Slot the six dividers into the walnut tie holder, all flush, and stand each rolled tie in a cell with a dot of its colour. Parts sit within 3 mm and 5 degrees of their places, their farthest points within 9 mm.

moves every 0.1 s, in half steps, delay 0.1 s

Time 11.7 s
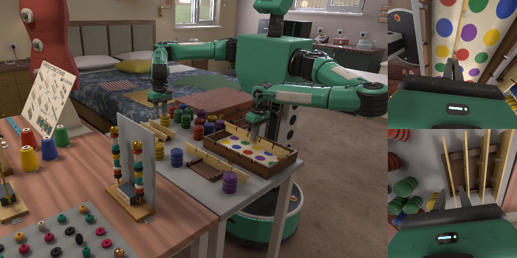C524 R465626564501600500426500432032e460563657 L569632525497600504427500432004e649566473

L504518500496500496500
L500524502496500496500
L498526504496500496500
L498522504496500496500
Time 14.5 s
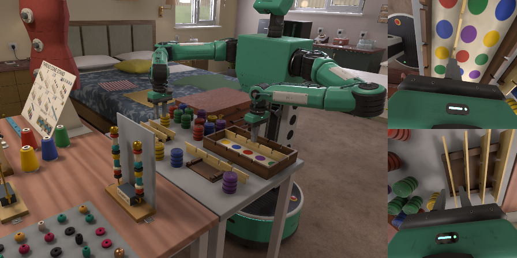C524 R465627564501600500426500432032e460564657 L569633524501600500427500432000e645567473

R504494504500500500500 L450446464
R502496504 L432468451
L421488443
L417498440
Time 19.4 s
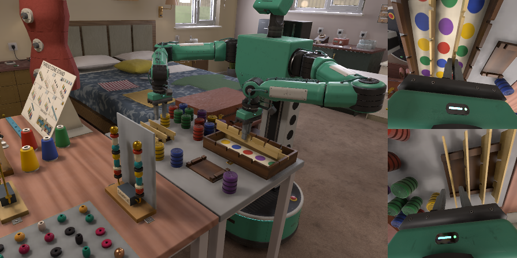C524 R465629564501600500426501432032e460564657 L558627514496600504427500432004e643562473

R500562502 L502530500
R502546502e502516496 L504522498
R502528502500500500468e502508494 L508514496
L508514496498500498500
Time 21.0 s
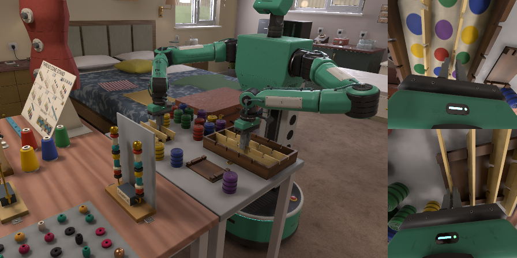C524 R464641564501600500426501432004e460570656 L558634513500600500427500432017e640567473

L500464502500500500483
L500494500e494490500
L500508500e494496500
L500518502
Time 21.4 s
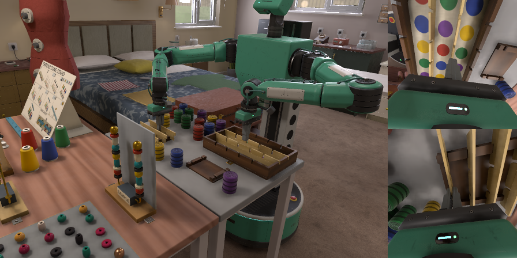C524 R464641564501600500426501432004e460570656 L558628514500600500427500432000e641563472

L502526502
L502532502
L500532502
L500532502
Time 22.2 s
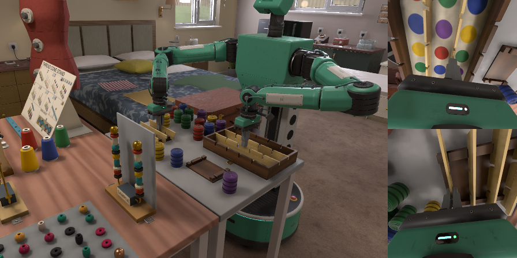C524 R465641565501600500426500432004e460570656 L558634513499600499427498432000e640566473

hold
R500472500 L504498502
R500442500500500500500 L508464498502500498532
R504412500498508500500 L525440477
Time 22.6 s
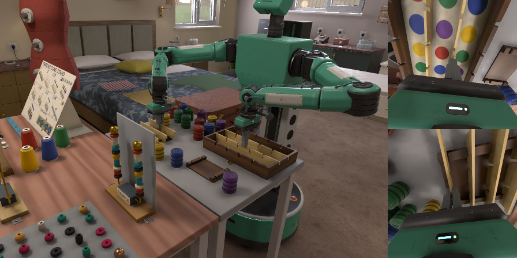C524 R464638565501600500426501432004e460570656 L558633513500600500427500432000e640566473

R516400497498516502500 L548438454
R547420480498524502500e501464476 L565456435e592474508
R576456461498530500500e506476450 L573476425
R592486450498534500500 L573486419
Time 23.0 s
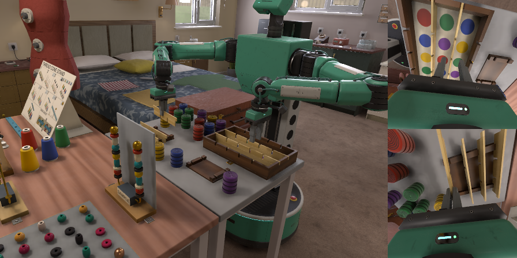C524 R470621562500600499418499443004e460562656 L568622503500600500427500432032e653561474

R596496450498536500500 L573486419
R598498450498534498500 L571482421
R598498452498534498500 L571482423
R598500452496534500500e523504427 L571484423
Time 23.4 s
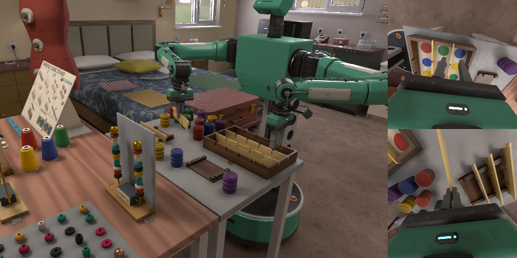C524 R491620551500600498406499465004e463561642 L583620486500600500427500432032e674560479

R598500450496536500500e529498421 L573484423
R596498450498536500500 L573484425
R596498452498534500500 L571484423
R598498452496534500500 L571484421
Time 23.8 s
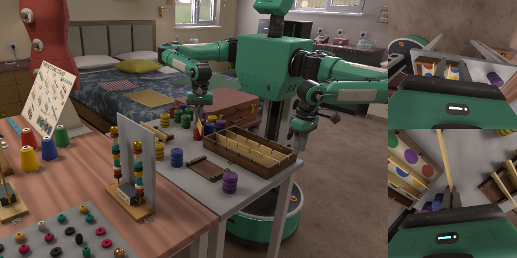C524 R512620540499600497400498491004e468561626 L599617469500600501427500432032e689559486

R598498452496534500500 L571484423
R596498452496536498500e553500420 L569484427
R596500452496536498500 L565484431
R598498450496534500500 L554486442
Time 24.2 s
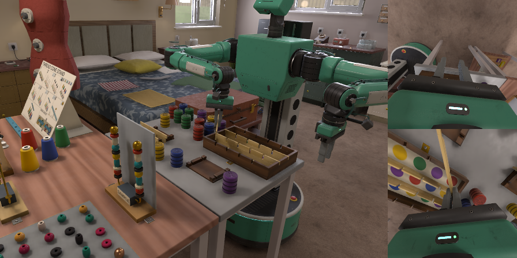C524 R530620531498600496401498513004e478562610 L612614455500600501427500432032e698560492

R598498450496534500500 L538490458
R596498452496534500500 L521494479
R596498452496534500500
R596498452496534500500e585498432
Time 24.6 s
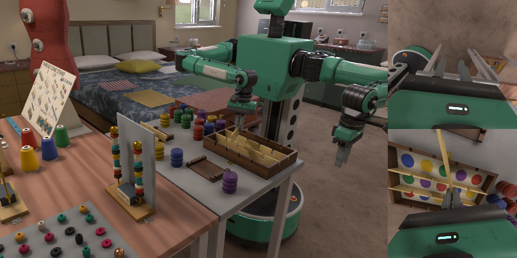C524 R551620520496600495407499538004e493563594 L621612445500600501427500432032e701560494

R596502452496536500500e587498438
R590510454496534500500e592506442
R584518458498532500500
R555512474498522498500e559522471
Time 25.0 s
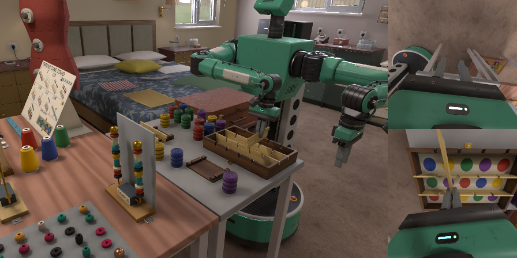C524 R573622508494600495422499562004e511563581 L621612445500600500427500432032e701560494

R522506493e522520491
R500500502498502500500e506510498
hold
hold
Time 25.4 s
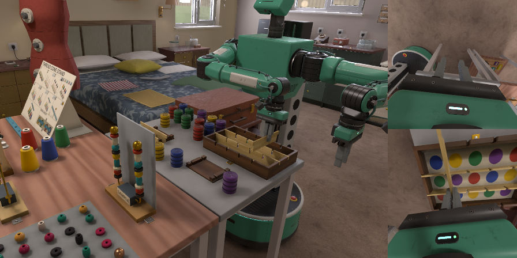C524 R578623506494600494427500568004e518566578 L621612445500600500427500432032e701560494

hold
hold
hold
R498496504
L498496504
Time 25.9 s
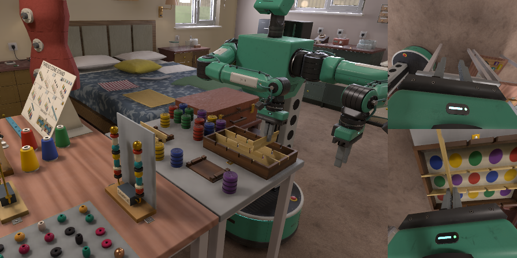C524 R578623506494600494426499568004e518566578 L621612445500600500427500432032e701559494

R498498504
hold
R500498504
hold
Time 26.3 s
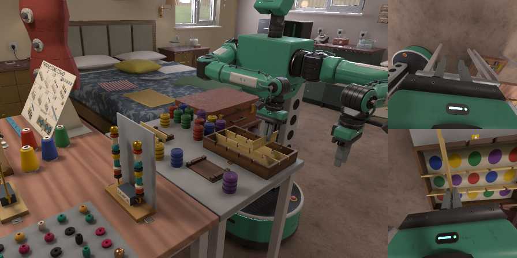C524 R578623506494600494426499568004e518566578 L621612445500600500427500432032e701559494

L500498504
R498498506 L498498506 B500502500
R494498508 L496498510 B500504500
R492498510 L493498512 B499506499
R491498512 L491498514500498500500 B499508499
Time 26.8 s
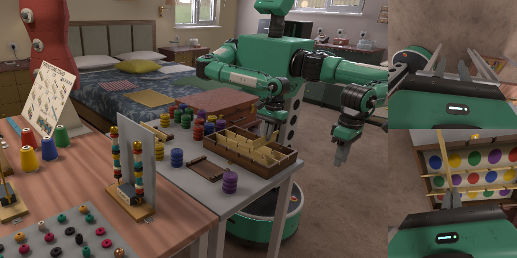C524 R578623506494600494426500568004e518566578 L621612446500600500427500432032e701559493

R487498517 L489496517 B499510499
R485498519 L487496519 B499511500
R485498521 L485498521 B499513499
R483498523 L485498525 B499514499
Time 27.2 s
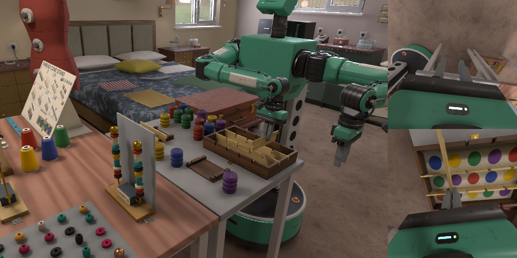C524 R577623506494600494427500568004e517566577 L621612446500600500427500432032e703559490

R483498525 L483498525 B498515499
R479498525500498500500 L481498525 B498515499
R479498527 L481496529 B499517498
R479498525 L481498529 B499517499
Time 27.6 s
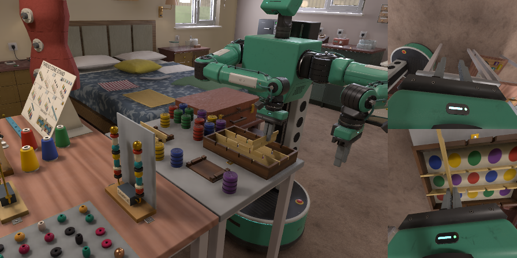C524 R578623506494600494426500568004e516567576 L621612446500600500427500432032e706559484

R481498525 L481500525500498500500 B498516499
R481498525 L483498525 B498515499
R481498527 L483494527 B499515499
R481498523 L483496525 B499515499
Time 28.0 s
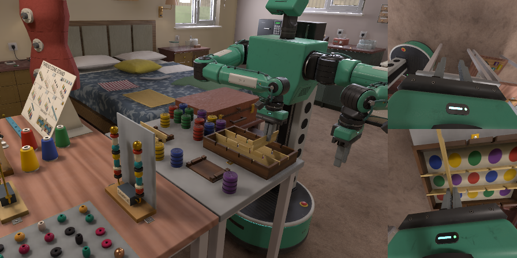C524 R578623506494600494426500568004e515567575 L621612446500600500427500431032e708559478

R483498519 L483500521 B499514499
R485498519e483492513 L485498519 B499512499
R487498519500498500500e486494509 L489496518e490498494 B499510499
R489498517 L491496516e492496494 B499508499
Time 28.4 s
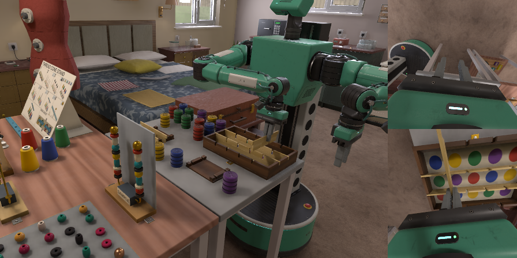C524 R578623506494600494427500568004e514567574 L621613446500600500427500432032e710560472

R493498514 L493496514e494496496 B499507499
R496498508 L496500510e494500496 B499505500
R496496504 L498498506e496500496
Le496500498
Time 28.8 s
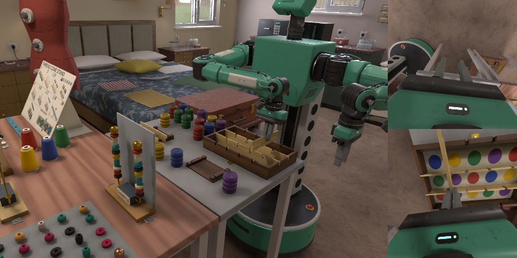C524 R578623506494600494426500568004e514567574 L621612446500600500427500432032e711559469

R498498504 L498496504
hold
hold
hold
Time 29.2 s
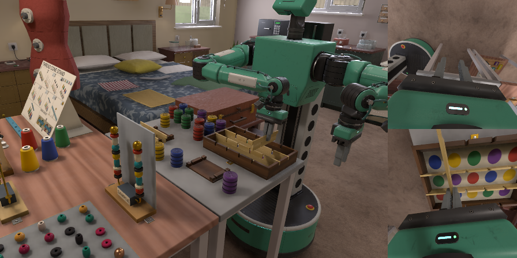C524 R577623507494600494426500568004e514567574 L621612446500600500427500432032e711559469

R508502498500504500500
R516506491498510500500
R519510487498512500500
R520508489498510500500
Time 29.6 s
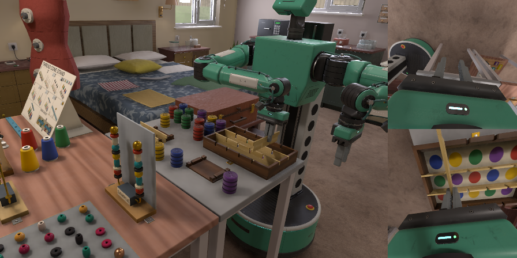C524 R579624505494600494429500570004e516567573 L621612446500600500427500432032e711559469

R512504495
R504500500500502498500
R500498502500502498500
hold
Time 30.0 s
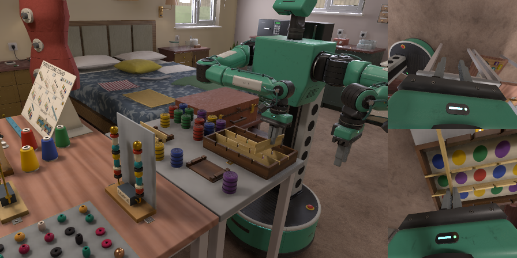C524 R582625503494600494432500573004e518568571 L621612446500600500427500432032e711559469

hold
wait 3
R502500502
hold
hold
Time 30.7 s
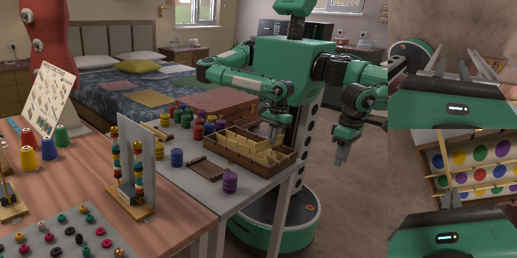C524 R582625503494600494432501574004e518569571 L621612446500600500427500432032e711559469

hold
R500512504
R502528504
R502534504
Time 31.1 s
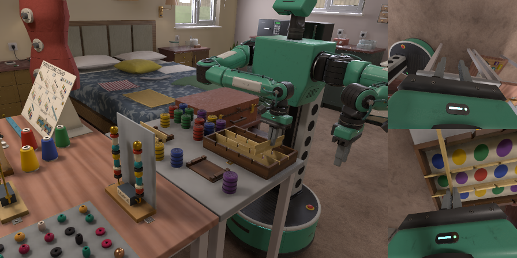C524 R582628504495600494432501574004e518569571 L621612446500600500427500432032e711559469

R502530504
R504522506
R506516508
R506516506502500498500
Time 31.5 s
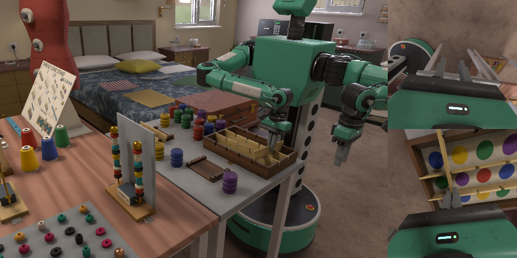C524 R583633504494600494433500574004e519573571 L621612446500600500427500432032e711559469

R504518504506500494500
R502522502508500490500
R500522502508500490500
R500520502506500494500
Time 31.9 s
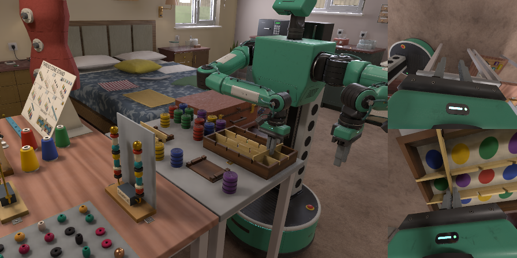C524 R582638504499600498433501574004e519576572 L621612446500600500427500432032e711559469

R500518502504500496513
hold
R500504502
hold
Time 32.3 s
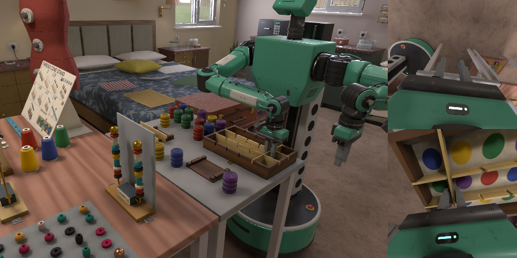C524 R582641504501600501433500574017e519579572 L621612446500600500427500432032e711559469

R498490500e502490496
R492452494e498468494
R486414491e494450494
R490426494
